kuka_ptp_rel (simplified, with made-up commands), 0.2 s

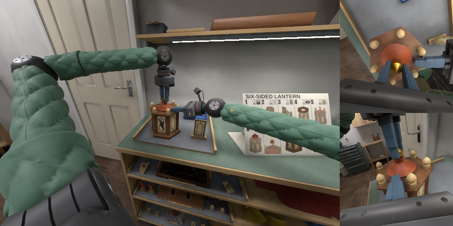R joints 92 5 -86 102 -55 20 -34, 529 445 176, -30 92 -23, 95 31 0, 0. L joints 8 110 11 121 117 -95 29, 525 513 222, 0 0 -100, -6 -100 0, 28. Torso joints 459. Base. Camera 123 70 420, 64 64 -43, 71 -71 0

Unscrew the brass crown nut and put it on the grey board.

L: PTP_REL {A1 1.39, A2 2.87, A3 -3.23, A4 -0.03, A5 1.64, A6 3.14, A7 20.68}
L: GRIP(18.9)
